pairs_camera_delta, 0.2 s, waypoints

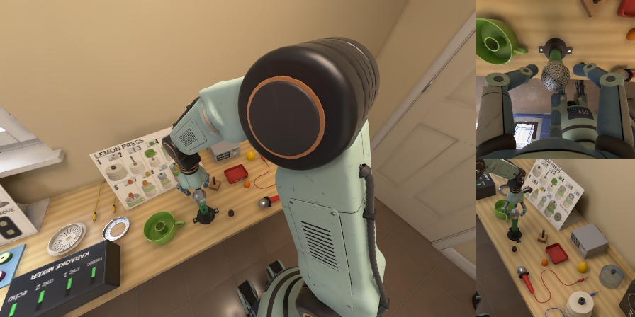R -152 133 609, 0 69 73, 100 1 -1, 64, tips 0 -40 147, 35 19 146, -34 20 147. Base. Camera 734, 0 -69 -72

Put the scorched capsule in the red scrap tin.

position x=+8 y=-26 z=-26 rotation rx=+0.0 ry=-11.0 rz=-11.4 grip=-2 thumb thumb_x=+0 thumb_y=+3 thumb_z=+0 index index_x=-2 index_y=-1 index_z=+0 middle middle_x=+2 middle_y=-2 middle_z=+0 | base forward=+0 left=+0 turn_left=+0.0
